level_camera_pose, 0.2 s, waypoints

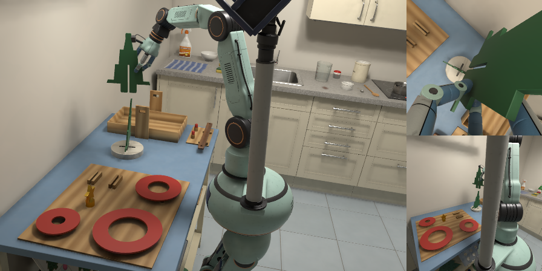R -245 458 1630, -47 88 -3, -6 0 100, 0, tips 0 -10 146, 5 5 146, -5 5 145. Base. Camera 869, 4 42 91, 100 -10 0
R439614657453588497494500600000t500500500i500500500m500500500 B500500500

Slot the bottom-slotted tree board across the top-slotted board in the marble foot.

R439617657452588498494499600044t500531477i465478462m535478462
